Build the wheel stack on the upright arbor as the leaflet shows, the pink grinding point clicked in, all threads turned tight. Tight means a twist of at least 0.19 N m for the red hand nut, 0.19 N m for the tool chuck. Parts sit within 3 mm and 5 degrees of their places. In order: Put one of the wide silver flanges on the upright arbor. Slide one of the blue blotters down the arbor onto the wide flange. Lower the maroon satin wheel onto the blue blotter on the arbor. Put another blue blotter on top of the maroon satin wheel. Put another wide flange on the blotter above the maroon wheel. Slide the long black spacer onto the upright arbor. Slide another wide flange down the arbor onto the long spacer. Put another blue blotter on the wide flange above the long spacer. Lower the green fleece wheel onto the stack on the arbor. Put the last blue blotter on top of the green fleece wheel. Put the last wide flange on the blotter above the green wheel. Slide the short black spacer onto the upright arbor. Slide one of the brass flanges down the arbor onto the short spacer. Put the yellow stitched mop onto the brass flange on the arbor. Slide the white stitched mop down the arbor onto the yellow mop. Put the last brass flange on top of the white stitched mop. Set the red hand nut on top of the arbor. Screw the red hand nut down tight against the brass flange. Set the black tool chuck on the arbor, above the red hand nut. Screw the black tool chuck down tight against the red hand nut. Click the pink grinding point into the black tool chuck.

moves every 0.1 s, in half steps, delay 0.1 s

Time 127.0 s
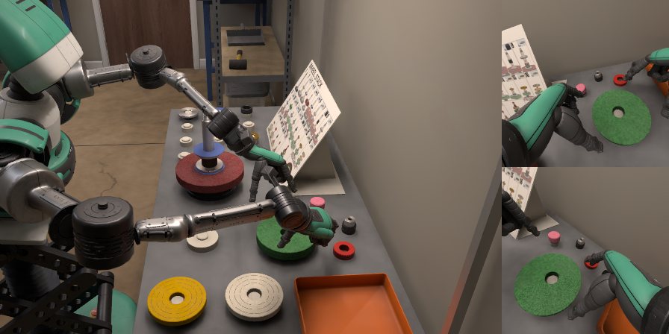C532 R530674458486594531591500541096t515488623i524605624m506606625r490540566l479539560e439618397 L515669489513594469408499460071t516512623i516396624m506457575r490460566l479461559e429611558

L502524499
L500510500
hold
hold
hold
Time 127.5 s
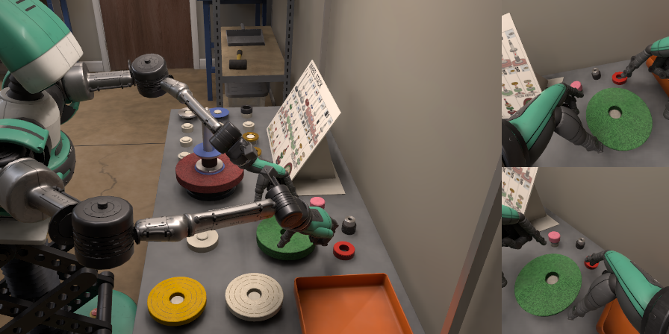C532 R530673458486594531591500541096t515488623i524605624m506606625r490540566l479539560e439618397 L515673488514594469409500459071t516512623i516396624m506457575r490460566l479461559e430613557

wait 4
Lt499500500
Li502498499m500499509
Li505498500m499489531
Li507498500m499460547
Li506497499m500447539
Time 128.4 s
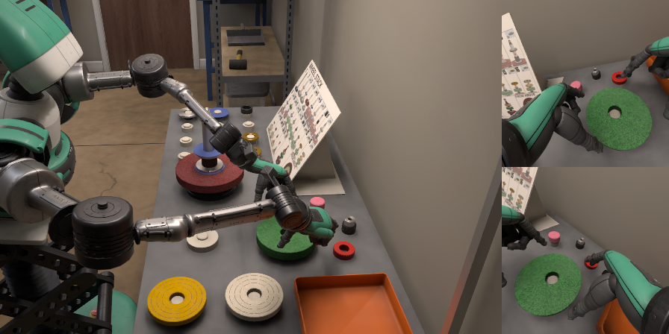C532 R530674458486594531591500541096t515488623i524605624m506606625r490540566l479539560e439618397 L515673488514594469409500459077t515512623i520396625m505445607r490460566l479461559e430613557

Lm502451518
Lm502472502
Lm501487499
hold
hold
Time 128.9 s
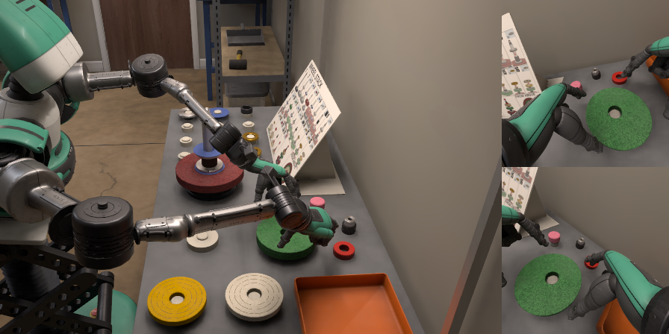C532 R530674458486594531591500541096t515488623i524605624m506606625r490540566l479539560e439618397 L515673488514594469409500459096t515512623i523398626m507393625r490460566l479461559e430613557

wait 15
R498514501 L498514501
R497532504 L496530502e501508497
R497544504 L497544504
R497546504 L499544503
R496542505 L498542501
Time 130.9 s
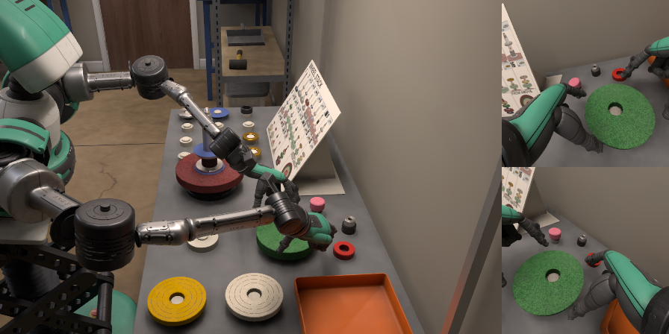C532 R529680459486594531591500541096t515488623i524605624m506606625r490540566l479539560e439621398 L515680489514594469409500459096t515512623i523398626m507393625r490460566l479461559e430616556

R496534506 L499532498e500534500
R494520510 L501518493e501534497
R494508514 L503508489e500526491
R492500515 L505502484e501518484
R492498515 L504500482i501496498e501514484
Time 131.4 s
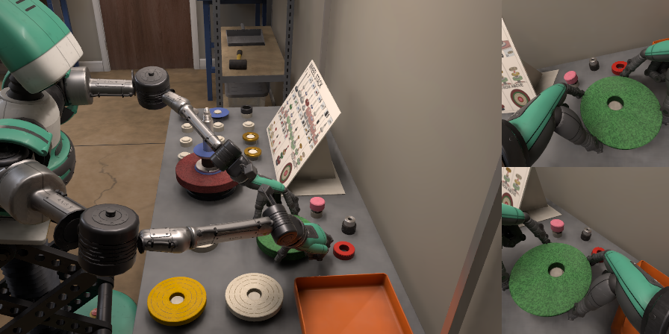C532 R528687461486594531591500541096t514487623i524606624m506606625r490540566l479539560e439623398 L515686488514594469409500459096t515512623i523397625m507393625r490460566l479461559e430622556

R494498514t503501501i501500500 Li503496498
Rt505502501 Lt504498501
Li504497499
Rt507505502i503499501 Lt506497501i505497499
Rt508505503i504498501
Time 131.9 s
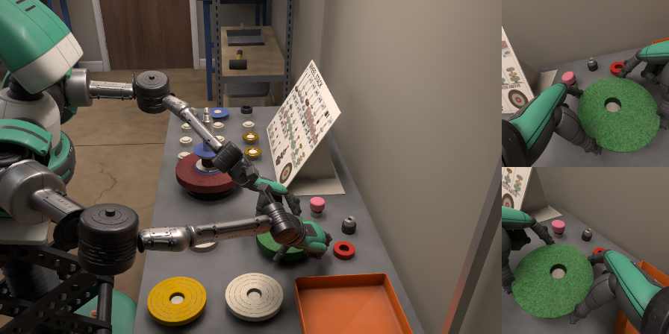C532 R528686462486594531591500541096t511484621i521607624m506606625r490540566l479539560e439623398 L516686487514594469409500458096t511514622i522394624m507393625r490460566l479461559e430624554

R496498509t509506503 L500496491t507497501
R497486511t510506503i504498501 L500484491t508497502i504501500e499504498
R497470511t510505502 L499468494e499506503
R492450515t510505502i504496501 L495448498t510496501i504502500e498506514
R484434522500502500500t510505502 L490434503500504500500t510494502i504502501e498494521
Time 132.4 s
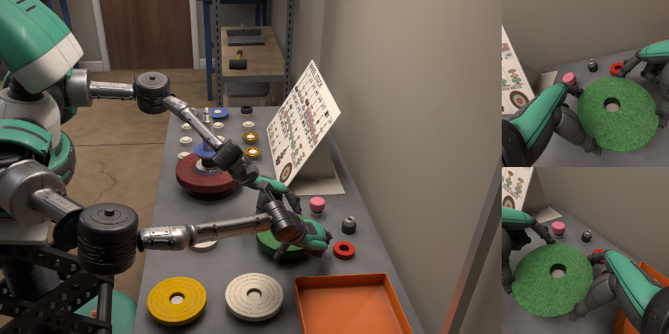C532 R528684462486594531591500541096t512487623i523608624m506606625r490540566l479539560e439622398 L516684487514594469409500459096t512515622i523392623m507393625r490460566l479461559e430625555

R473426532500506500500i503496501 L482426514500508500500i504502501
R467420541500510500500t509505502 L479420524499512498500t509493502i503503501
R461422547500512500500t510506502e487458489 L475420531498514501500t510493502
R459422548500512500500i502496502e489460492 L473420532498514501500i503504501
R458424546500510500500e491462496 L473420530500512500500t510496501i503505502
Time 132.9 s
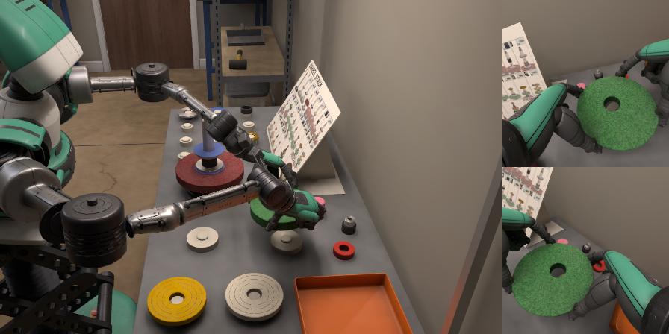C532 R522666467488594532594500535096t514487623i524607623m506606625r490540566l479539560e436613394 L512666493512594468407500465096t513512622i524391623m507393625r490460566l479461559e428620567

R458424546500510500500t510505502i502494502 L473420530500512500500
R457424547501512502500i501493502 L473418530500514500500t511497500i502507502
R458422549501512502500 L473420532498514501500i502508503e479466542
R458422549500510500500t511507502i501494502 L473420532497512499500t513498500i502508503
R459422548498510501500 L473420530499512498500t512497501i502508503
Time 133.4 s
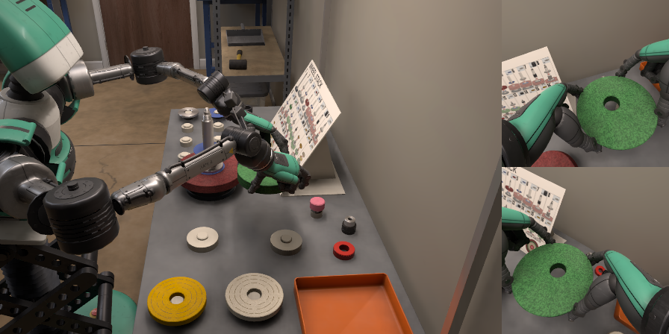C532 R513647477492594534597500525096t514487622i524606624m506606625r490540566l479539560e433605393 L505647504508594467403500475096t513512622i524391623m507393625r490460566l479461559e423613580

R459422548498512501500 L470422529500514500500i502509503
R458424551500512500500i502494502e501456520 L469422532500514500500t506494502
R454430555500512500500t511509503i502493502 L466428535498514501500t507494502
R450436560500512500500 L462434540498514501500t503493501
R446448566500510500500i501492502 L455448548500510500500t505493501e466486542
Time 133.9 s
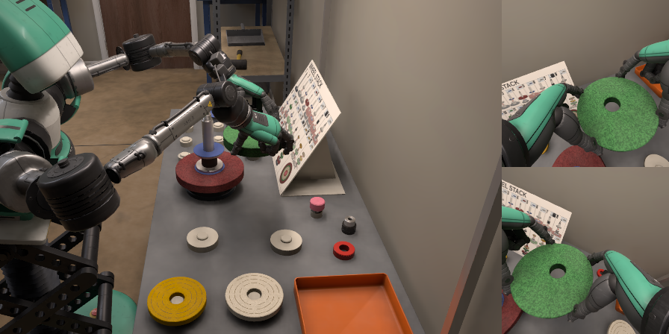C532 R502628489495594534599500514096t514485622i524605624m506606625r490540566l479539560e434594398 L498627516505594466401500486096t513515621i523394624m507393625r490460566l479461559e415606592

R445460573t511511504 L449460553t503493501e458488549
R444474576i501492502 L443474556500504500500t507494502i503508503e452496551
R443486577t511513504i501491502 L440486558e445506555
R443490577 L440494558t508495502i503510503e442506552
R443496577t511514505i501490503 L440498558t507494502
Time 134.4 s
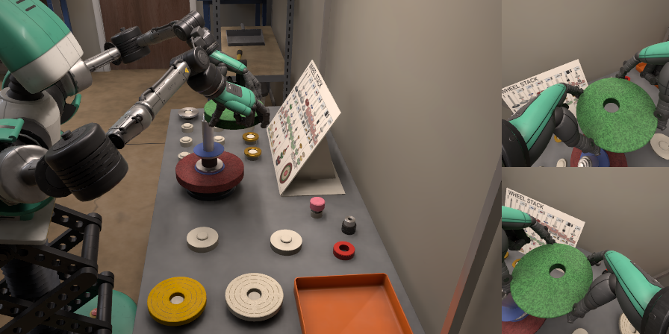C532 R488621505496594534599500511096t515484622i523603625m506606625r490540566l479539560e436587407 L485620533505594466401500488096t511514620i523393624m507393625r490460566l479461559e402606606

R444496578t511515505i501488503 L440496558t508494503
R445496577t511517505e510468560 L440498558t508493503i504509503
R450498569t512519506e506468555 L447500550
R458502558t512520506 L454504537i505509503
R474512541t512519505 L468514521
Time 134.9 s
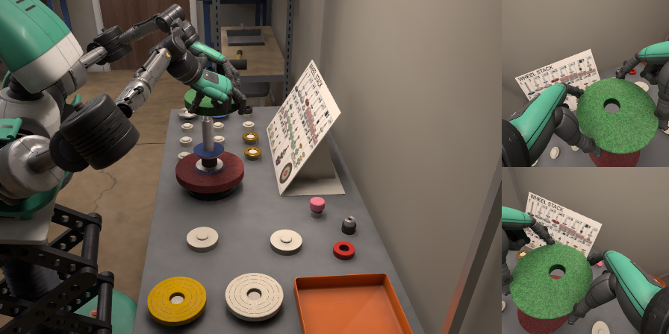C532 R476621521496594534599500511096t514484621i523603625m506606625r490540566l479539560e438581417 L473620548505594466401500488096t511516620i522395624m507393625r490460566l479461559e388609615

R486522525t512519505 L482524505
R494526514 L493528495
R497526508t513520505i502489503 L495528489t506492502i506508502
R497524508 L494528488
R499522507t513521505 L494524488t507493503
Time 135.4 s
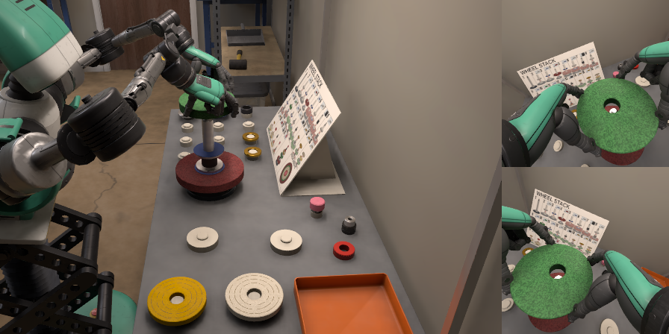C532 R472627526496594534599500511096t514486622i523603625m506606625r490540566l479539560e440582421 L469626553504594466401500488096t512515620i523394624m507393625r490460566l479461559e381612619

R499512507t513521505 L494514488t505492503
Rt513522505 Lt507493503
Ri502489502 Lt505492502
Rt514523505 Lt507492503i506509503
Lt505492503
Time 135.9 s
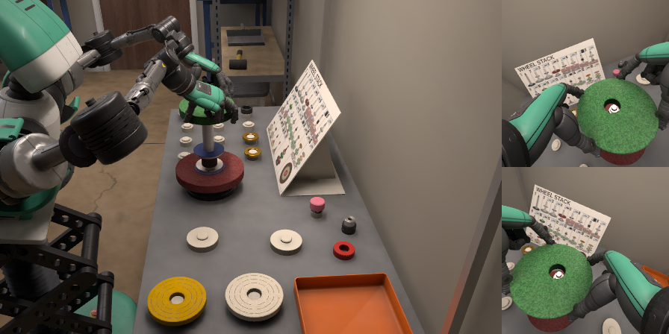C532 R472630526496594534599500512096t514486622i523603625m506606625r490540566l479539560e441583420 L469630553504594466401500487096t511516620i523394624m507393625r490460566l479461559e380613619

Rt514523505 Lt507493503
Ri502488503 Lt507493502
Ri502487503 Lt508494502i505510503
R499496507t514523505 L495500487i505511503
R501502506t513522505i502487503 L496506484
R500508504 L495510482
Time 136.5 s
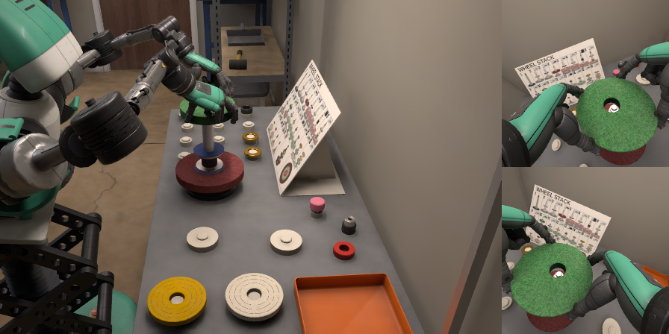C532 R472630526496594534599500512096t515487623i523604624m506606625r490540566l479539560e441583420 L469630553504594466401500487096t512514621i524393624m507393625r490460566l479461559e380613619

R499510503 L494514480
R499514503e498496505 L494516480i504512503
R500510504t514522504 L495514482
R499508507t515522504 L494510485i504512504
R497504508t515520504 L493506486
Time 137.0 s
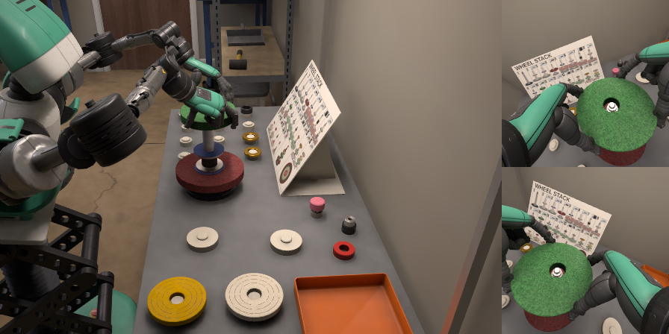C532 R472634525496594534599500512096t514488623i524605624m506606625r490540566l479539560e440583420 L469633552504594466401500488096t511513621i524393624m507393625r490460566l479461559e380615619

R495504507 L490506485i504513504
R498502510t514520504 L494506488
R504500512t514520504 L497504490
R505498511 L502502490i504514504
R506498508 L502502486
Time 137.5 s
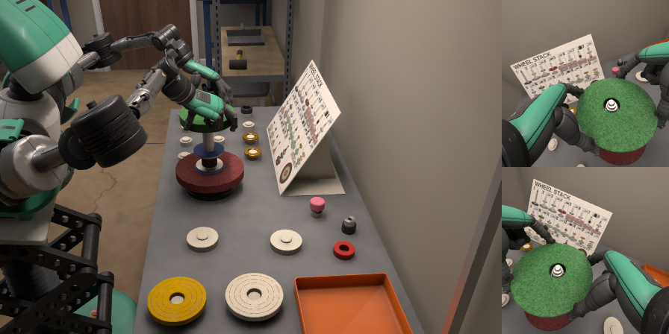C532 R471636525496594534599501512096t515487623i523604625m506606625r490540566l479539560e441584420 L469635552504594466401500488096t511514621i524393624m507393625r490460566l479461559e379615619

R505498504 L500500482
R502498504 L495500482
R498496505t513522505 L492500484i504512503
R496496509t513523505 L491502487
R498496510 L494502488
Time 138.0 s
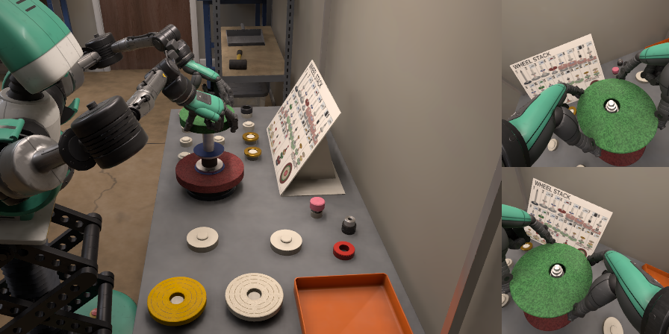C532 R471636524495594534599501512096t515487623i524603625m506606625r490540566l479539560e441584419 L469635552504594466401500488096t511515620i524394624m507393625r490460566l479461559e380616619

R503498510 L498502487
R505502509 L498506487
R502508508 L497510486
R502520508 L497524486
R502532508 L498538487i503512503e495506503
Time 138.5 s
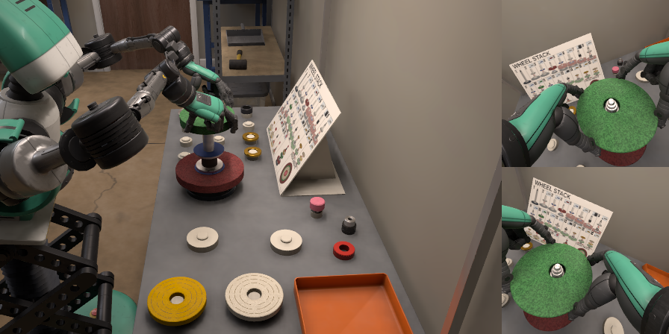C532 R471638525495594534599501512096t514487623i524604625m506606625r490540566l479539560e442585420 L469637552504594466401500488096t511515620i524394624m507393625r490460566l479461559e379616619

R503546510 L496550488e494506501
R503554510 L495556487
R502558508 L497560486
R502556508t514523505 L498560487t508493502
R503542510e510512520 L498546487t508493503
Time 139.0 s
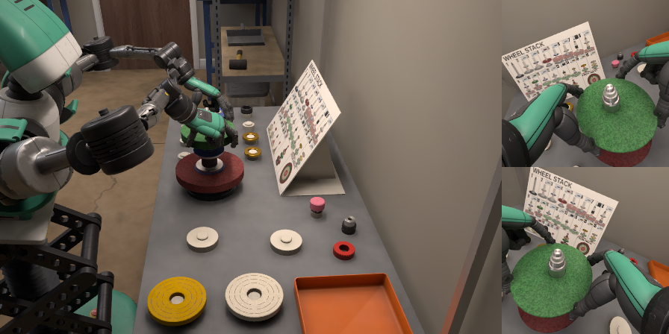C532 R471650525495594534599501512096t514488623i524603625m506606625r490540566l479539560e444589421 L469649552504594466401500488096t511515620i523394624m507393625r490460566l479461559e377619620

R502528508e506502515 L495532487
R502520508 L496522488
R503516510 L496518488i504513503
Rt514522504 L498512487t508493502
R504500507t514521504 Li504514503
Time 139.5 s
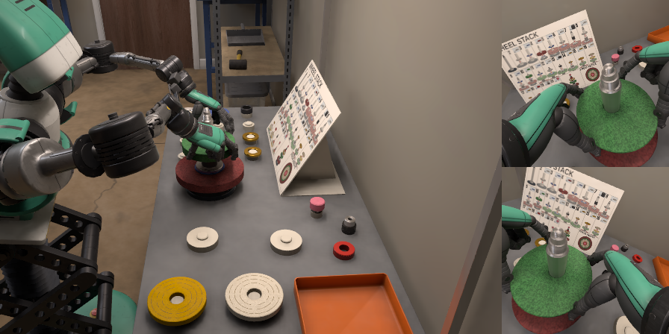C532 R471658525495594534599501512096t514488623i524604625m506606625r490540566l479539560e446592422 L469658552504594466401500488096t511515621i523395624m507393625r490460566l479461559e376621620

R504500500t514520504 L496502497
R506500490 L495500507
R504500482 L494500514t502493502i503514503
R504498482i500491502 L495500516t504494502i501514503
R503498489t507514503i499493502 Lt502496501i500512503
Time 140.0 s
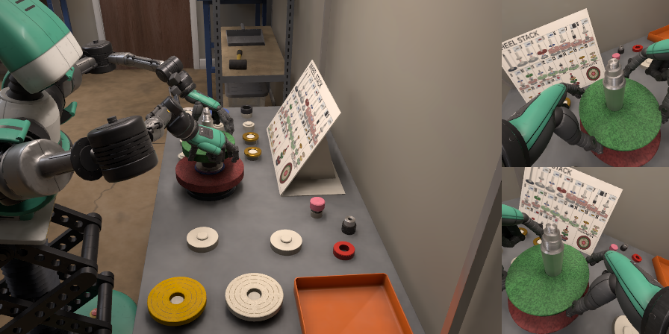C532 R472659522495594534599501512094t520492624i525596627m506606625r490540566l479539560e445592419 L468658554504594466401500489096t516512621i526398625m507393625r490460566l479461559e374622621

Rt505509502i499496501 L496500502t498500501i500510502
Rt503505501i499510498 Lt498503501i499507502
Rt502503500i499514496 Lt496503500i499505501
Rt501501500i499513497 Lt501502500i499504501
Rt500499499 Lt500501500i499503500
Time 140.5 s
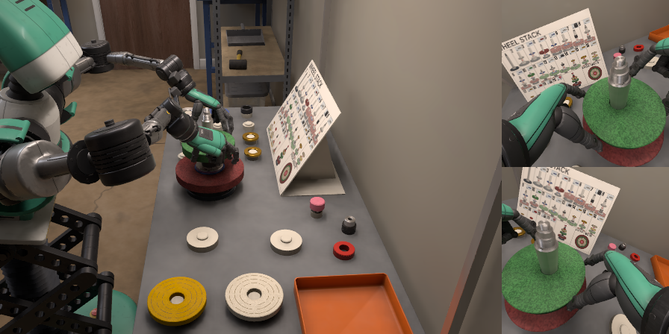C532 R472659521495594534599501512091t521498626i524601626m506606625r490540566l479539560e445593418 L468658556504594466401500489096t514512623i525404627m507393625r490460566l479461559e373621621

R503500501499502498500t499497499 Li500502500
Rt498496499 Li500501500
Rt498495499i500501500 Li500502500
R500498500t497495499 L499500498
Rt497495499
